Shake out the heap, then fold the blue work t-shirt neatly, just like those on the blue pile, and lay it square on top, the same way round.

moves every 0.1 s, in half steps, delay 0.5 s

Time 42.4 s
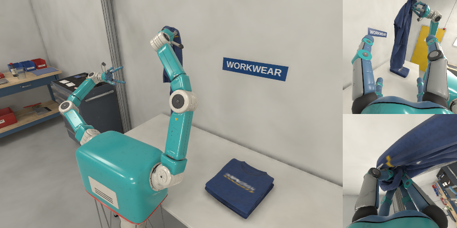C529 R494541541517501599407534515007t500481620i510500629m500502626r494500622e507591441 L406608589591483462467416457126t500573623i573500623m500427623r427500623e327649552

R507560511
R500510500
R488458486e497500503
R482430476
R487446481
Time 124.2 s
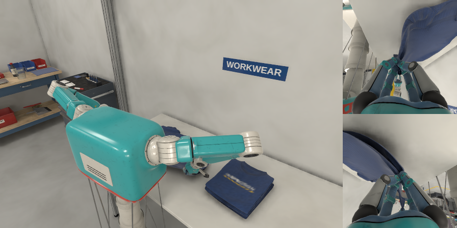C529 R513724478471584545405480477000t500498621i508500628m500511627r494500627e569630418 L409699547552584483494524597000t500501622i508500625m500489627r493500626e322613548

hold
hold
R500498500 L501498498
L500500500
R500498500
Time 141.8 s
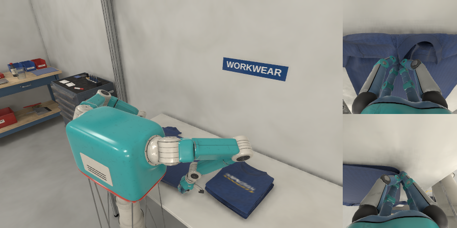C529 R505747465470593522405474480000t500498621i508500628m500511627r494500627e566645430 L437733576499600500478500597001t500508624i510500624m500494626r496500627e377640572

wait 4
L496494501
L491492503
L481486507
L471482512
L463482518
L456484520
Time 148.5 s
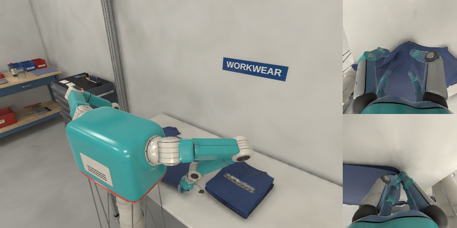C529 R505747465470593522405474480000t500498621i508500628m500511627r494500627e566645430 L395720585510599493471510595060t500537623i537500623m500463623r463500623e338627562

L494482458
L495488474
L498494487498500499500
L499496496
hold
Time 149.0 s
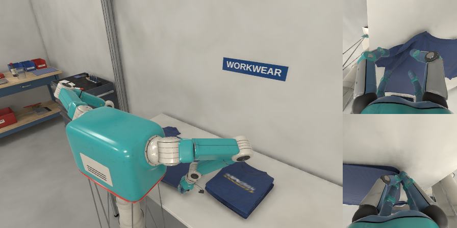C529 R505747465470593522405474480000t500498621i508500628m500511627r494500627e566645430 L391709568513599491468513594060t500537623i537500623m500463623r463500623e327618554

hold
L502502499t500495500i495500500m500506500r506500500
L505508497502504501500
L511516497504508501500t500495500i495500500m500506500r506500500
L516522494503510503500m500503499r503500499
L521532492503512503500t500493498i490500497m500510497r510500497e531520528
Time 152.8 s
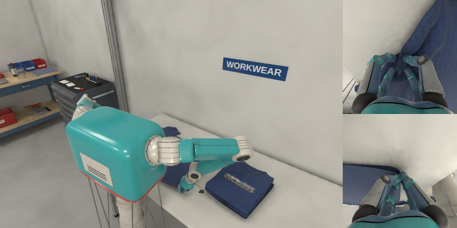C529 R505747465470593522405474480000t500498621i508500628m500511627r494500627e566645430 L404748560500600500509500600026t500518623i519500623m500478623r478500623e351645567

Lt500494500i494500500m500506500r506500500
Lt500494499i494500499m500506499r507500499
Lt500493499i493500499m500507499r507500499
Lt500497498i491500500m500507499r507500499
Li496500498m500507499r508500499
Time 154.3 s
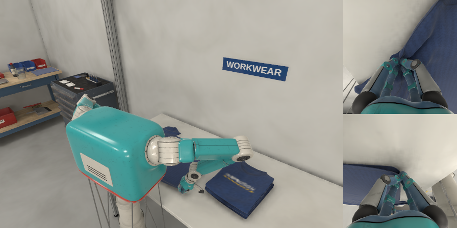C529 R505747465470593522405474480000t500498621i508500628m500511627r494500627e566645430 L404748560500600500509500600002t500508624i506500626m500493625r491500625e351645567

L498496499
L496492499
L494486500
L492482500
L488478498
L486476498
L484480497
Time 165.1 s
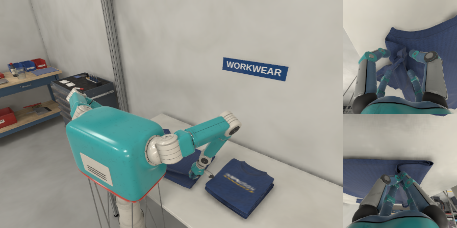C529 R523744488470593522405475480000t500498621i508500628m500511627r494500627e557627455 L395733566505600496505504600056t500535623i534500623m500465623r465500623e339632563

R494504492 L487484438497494497500e483486488
R494506492 L488488442497496497500
R497504495 L488492448497496497500
R497502495 L491496462
R499500498 L495498475498498499500
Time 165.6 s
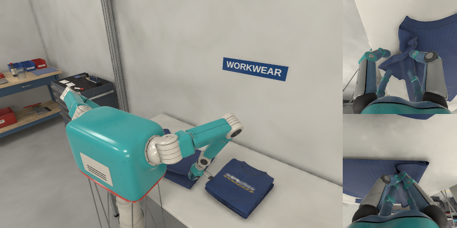C529 R522745486470593522405475480000t500498621i508500628m500511627r494500627e559629452 L392727555509599494499506600056t500535623i535500623m500465623r465500623e333627559

R499500498 L500498487
hold
hold
L498498499
hold
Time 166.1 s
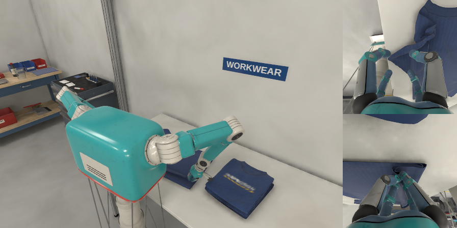C529 R521746485470593522405475480000t500498621i508500628m500511627r494500627e560631450 L389725542511599492496508600056t500535623i535500623m500465623r465500623e328626556

hold
L501500496t500498500i498500500m500503500r503500500
L503502490502502501500t500492498i489500497m500512497r512500497
L505508483t500498499i497500499m500503499r504500499
L509512476501504502500t500491498i488500497m500512497r512500497
L512518472503506503500t500501501i502500502m500497501r497500501
L514524469505506506500
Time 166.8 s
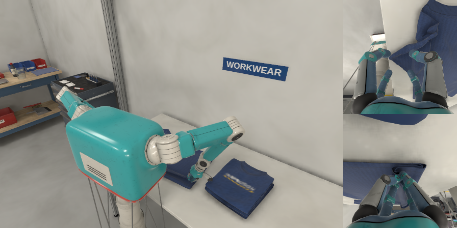C529 R521746484470593522405475480000t500498621i508500628m500511627r494500627e560632450 L390725541511599492495509599056t500535623i535500623m500465623r465500623e328626556

L511526470505506506500
L511528472505506506500
L508530475505506504500e531542514
L507530477505506504500i501500500
L508530481505506506500
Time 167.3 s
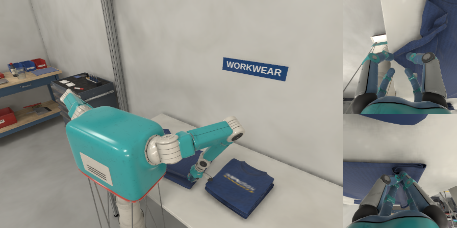C529 R521746484470593522405475480000t500498621i508500628m500511627r494500627e560631450 L392729536509599494499507600041t500528622i527500622m500473622r473500622e331632558

L505532485503506505500
L504534487503506503500
L503536489503504503500
L502532492501502502500
L500526494501502502500
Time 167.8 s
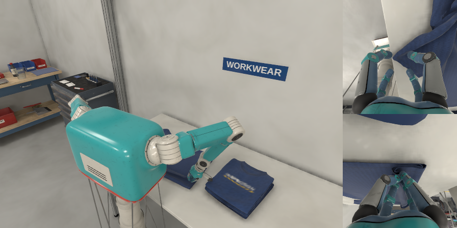C529 R521746484470593522405475480000t500498621i508500628m500511627r494500627e560632450 L394737529504600497504502600048t500530623i530500623m500469623r469500623e339644562

L499518496
L501510498500502500500
L500504500
hold
hold
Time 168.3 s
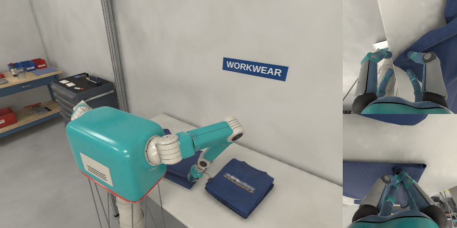C529 R521746484470593522405475480000t500498621i508500628m500511627r494500627e560632450 L395746527501600499507501600048t500531623i531500623m500469623r469500623e345654562

hold
Lt500496501i495500500m500504501r504500501
hold
Lt500495500i495500500m500505500r504500500
Lt500494500i494500500m500506500r506500500
Lt500494500i495500500m500506500
Lt500494500i494500500m500505500r505500500
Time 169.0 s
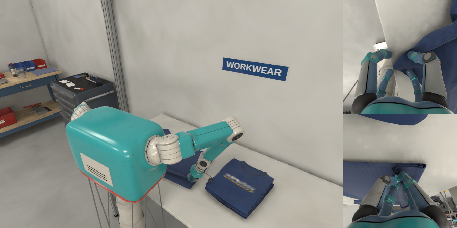C529 R521746484470593522405475480000t500498621i508500628m500511627r494500627e560632450 L395749526500600500509500600047t500530623i531500623m500469623r470500623e346657562

Lt500494500i494500500m500506500r505500500
Lt500494500i494500500m500506500r505500500
Lt500494500i494500500m500506500r505500500
Lt500494500i494500500m500506500r505500500
Lt500494500i494500500m500506500r505500500
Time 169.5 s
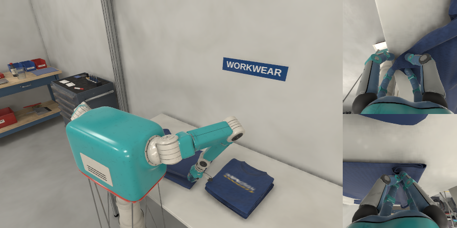C529 R521746484470593522405475480000t500498621i508500628m500511627r494500627e560632450 L396749526500600500509500600035t500524624i524500623m500475623r475500623e346657562

Lt500494500i494500500m500506500r505500500
Lt500494500i493500499m500507499r505500500
Lt500494499i493500499m500507499r506500500
Lt500499499i492500499m500508499r506500500
Li492500499m500508499r507500499
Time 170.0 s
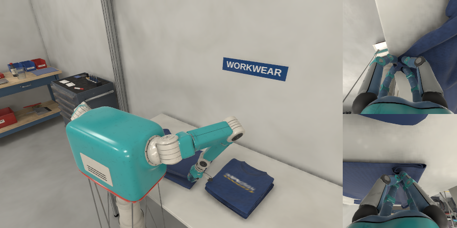C529 R521746484470593522405475480000t500498621i508500628m500511627r494500627e560632450 L396749526500600500509500600016t500513624i515500624m500484624r483500623e346657562

Li490500500m500510500r503500498
Lt500488495i483500490m500516491r515500492
Lt500479488i472500478m500528478r527500482
Lt500474481i464500465m500536466r534500472
Li464500468m500535469r534500473
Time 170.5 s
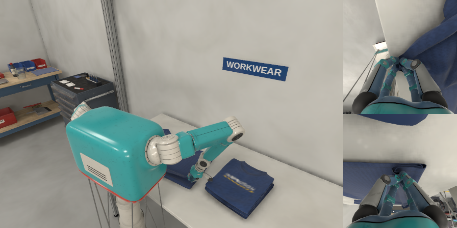C529 R521746484470593522405475480000t500498621i508500628m500511627r494500627e560632450 L396749526500600500509500600006t500509625i510500625m500490625r487500624e346656562

Lt500475482i465500470
hold
hold
hold
hold
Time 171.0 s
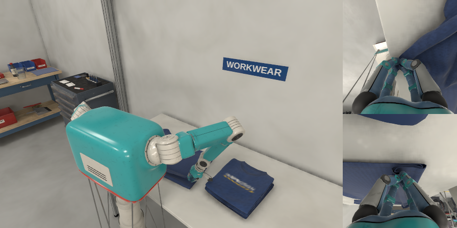C529 R521746484470593522405475480000t500498621i508500628m500511627r494500627e560632450 L395749526500600500509500600002t500508624i507500625m500492625r490500624e346656562

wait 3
R499494498 L498498499
R497492497 L498496499499500498500
R495486494 L499492498497498495500
R493482489 L497488497494498492500e489480501
R490476484 L495482496493498489500e480474498
R488474484 L495478496491496489500
R486472483 L493478494489496486500
R487472481 L492478493489498486500
R487474479 L492476493489496486500
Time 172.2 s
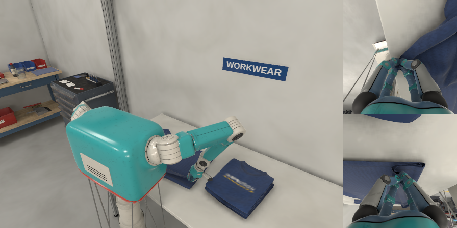C529 R520745484470593522405475480000t500498621i508500628m500511627r494500627e561631449 L395748526502600499508501600002t500507624i507500625m500492625r490500623e344656561

R487478479 L494476492489496486500
R485480479 L493476494489496486500
R484482478 L492476493489498486500
R484486478 L492476491489498486500
R485490479 L493476489489496486500
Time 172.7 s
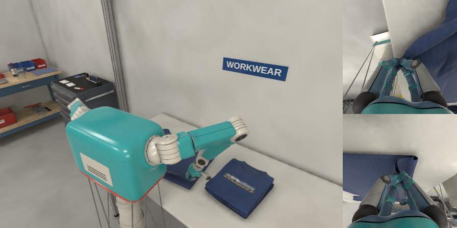C529 R517739480470593522405475480000t500498621i508500628m500511627r494500627e563627443 L394743525513599490506509599002t500507624i507500624m500492625r490500623e337648560

R486494477 L490474491489496486500
R484496476 L490474491489498486500
R484496476 L491476489489498486500
R484496476 L491476489489498488500
R482496478 L489474488489498488500
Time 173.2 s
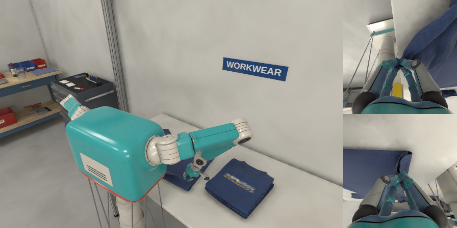C529 R513734474470593522405475480000t500498621i508500628m500511627r494500627e566627437 L393737523526595482505518598002t500507624i507500624m500492625r490500623e329640556

R482496476 L489472486489498486500
R483496474 L488474484489498486500
R483496474 L490474484489498488500
R485498479 L491478489490498491500
R488498484 L492484491492498491500
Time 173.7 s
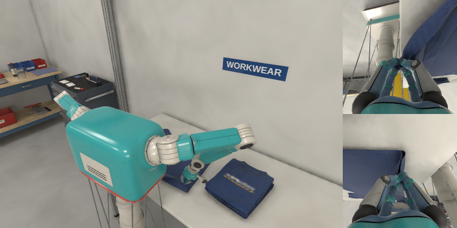C529 R509733468470593522405474480000t500498621i508500628m500511627r494500627e567630431 L391731520537589473505527596001t500507623i507500624m500492625r490500623e324631552

R490498484 L492488493494498492500
R489498486 L492486491494498492500
R486498483 L493484488494500492500
R488496484 L493484488494500492500
R495498490 L498488493
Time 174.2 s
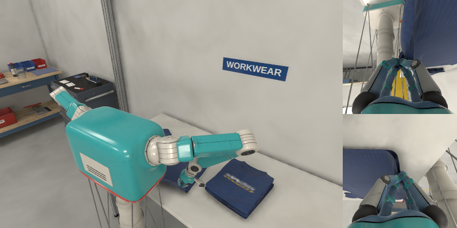C529 R505733462470593522405475480000t500498621i508500628m500511627r494500627e568634425 L389724517548581466506536593001t500507623i506500624m500492625r490500623e322623550

R497498495 L499492498497500497500
hold
hold
hold
L501498498
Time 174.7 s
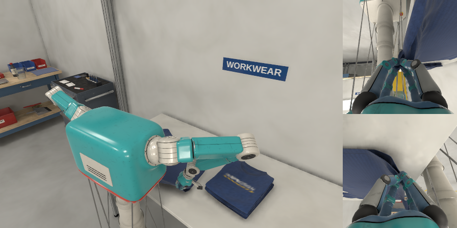C529 R502733458470593522405474480000t500498621i508500628m500511627r494500627e568636423 L387721514554576463507540591001t500507623i506500624m500492625r490500623e318621545

Li467500471
hold
hold
hold
hold
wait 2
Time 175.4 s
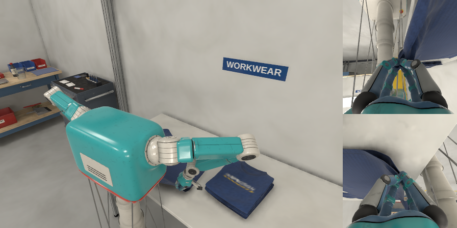C529 R502733458470593522405474480000t500498621i508500628m500511627r494500627e568637422 L387720514555574462508541591001t500507623i506500624m500492625r490500623e317621544

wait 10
R500498500 L501494502502500501500
R501496502 L505492506
R505494506 L507488511502500501500
R508494509 L512482516504502501500
R511492512 L516476524504504501500
R512490514 L519474529503504503500
R512490516 L522474532505502504500
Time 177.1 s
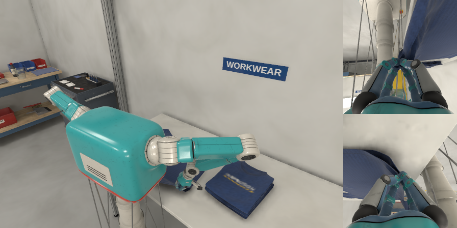C529 R502733458470593522405474480000t500498621i508500628m500511627r494500627e568637422 L387719515555575462508541591001t500507623i506500624m500492625r490500623e317621544

R511492518 L523476534506502502500
R512494516 L523482534506504502500
R512496516 L523486534506504502500
R512498516 L525490535509506505500
R512498516 L525492535510506507500
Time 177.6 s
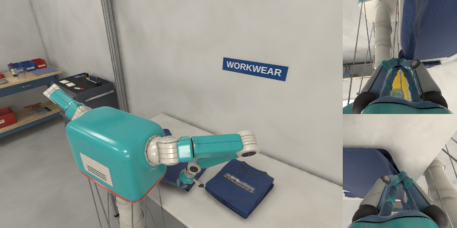C529 R504731461470593522405474480000t500498621i508500628m500511627r494500627e568633424 L390715520553576463509538592001t500507623i506500624m500492625r490500623e318618544

R510498516 L526492533510506507500
R510498516 L526492533510506507500
R510498516 L525494535510506507500
R512500516 L525496535510506507500e530500526
R510500516 L525496535510506507500e534498527
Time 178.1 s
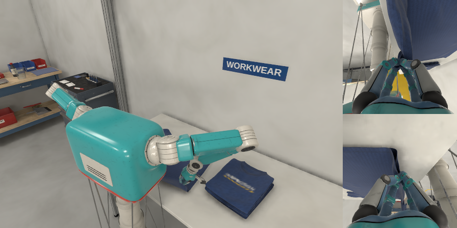C529 R508731466470593522405474480000t500498621i508500628m500511627r494500627e568630427 L397711530548581466512532594001t500507623i506500624m500492625r490500623e320617546

R511500514 L525498535512506508500
R509502513 L525504535512508510500
R509506513 L525512535512510510500
R509508513 L527518535512510510500
R509508513 L527524535512508510500
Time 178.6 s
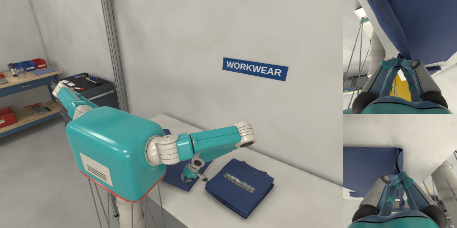C529 R511731470470593522405474480000t500498621i508500628m500511627r494500627e567627431 L404711540540587472516524596001t500507623i506500624m500492624r490500623e326617553

R509510513 L525528535512508510500
R509512511 L524530532512510510500
R509512511 L522530530512510510500
R509510513 L522530530512508510500m500534471
R507510512 L522530530512506510500e551514519
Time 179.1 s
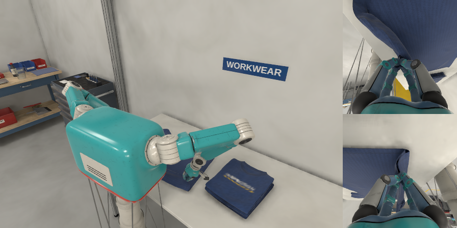C529 R513733474470593522405474480000t500498621i508500628m500511627r494500627e566626435 L411714550530593478522516596001t500507623i506500624m500492624r490500624e337619560

R509510511 L520532529510506509500
R507512511 L520532529510508509500
R507512511 L519534527510508509500
R507514511 L518532524508508509500
R507514511 L516532522508508509500
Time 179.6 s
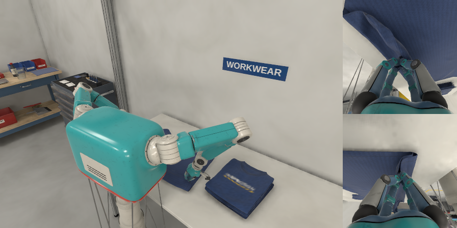C529 R516737478470593522405474480000t500498621i508500628m500511627r494500627e565627440 L417723559520597486528508596001t500507623i506500624m500493624r490500624e350625567

R508514509 L515532519510506509500
R506512508 L513532519508506509500
R506512508 L512530516508506509500
R504514507 L511528514508508509500
R503512505 L510524509506506508500
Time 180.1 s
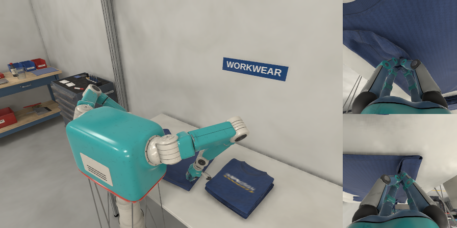C529 R518740481470593522405474480000t500498621i508500628m500511627r494500627e563628444 L422732566511599492534504594001t500507623i506500624m500493624r490500624e362630571

R503508503 L507518506505504506500
R502504501 L503510505
R500502500 L501506502502502501500
R500500500
hold
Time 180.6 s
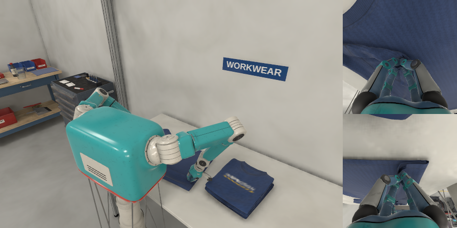C529 R520745484470593522405474480000t500498621i508500628m500511627r494500627e561631448 L426742571502600499540500591001t500507623i506500624m500493624r490500624e373637572

hold
hold
hold
hold
hold
hold
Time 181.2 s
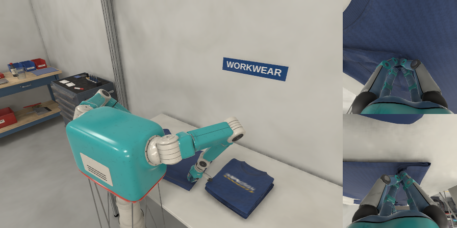C529 R520746484470593522405474480000t500498621i508500628m500511627r494500627e561632449 L427745572500600500542500591001t500507623i506500624m500492624r490500624e376640572

hold
Re505504491
R500498500e508512481 Le510496501
Re509518478
R502498501502500501500e511518472
Re514526460 L499500498499500502500
R500496500e513530458
Re511532455
Re509534455
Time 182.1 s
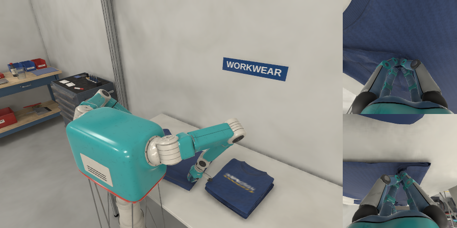C529 R520746484470593522405474480000t500498621i508500628m500511627r494500627e562633447 L426745572500600500542500591001t500507623i506500624m500492624r490500624e377639572

Re508536454
R500498500e504542453
Re501542454
Re498540458
R500496500e498526472
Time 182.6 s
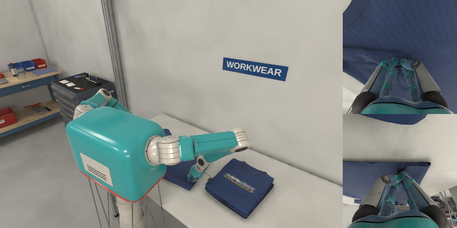C529 R520746484470593522406474480000t500498621i508500628m500511627r494500627e565640437 L427745572499600500542500591001t500507623i506500624m500492624r490500624e377639572

R502496501498500499500e498510491 L501496502498500501500
R503496503495498503500 L504494507493500504500
R505496506493498504500 L507492511489500507500
R506494508490498505500 L509494511486500511500
R506496508488496507500 L509494511484500512500
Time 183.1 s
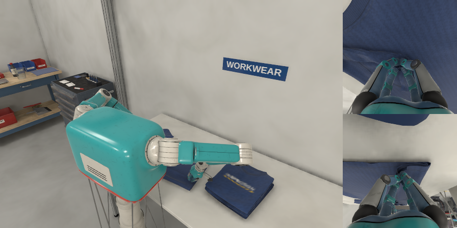C529 R520746484469593522406474480000t500498621i508500628m500511627r494500627e566650425 L427745572499600500542500591001t500507623i506500624m500492624r490500624e377639572

R506496508488496507500 L509496511484500512500
R504498507488496505500 L511498512484500510500
R504500507486498504500 L509500511484500510500
R505500506486498506500 L509502511484500512500
R503502505488498507500 L509506511486500512500
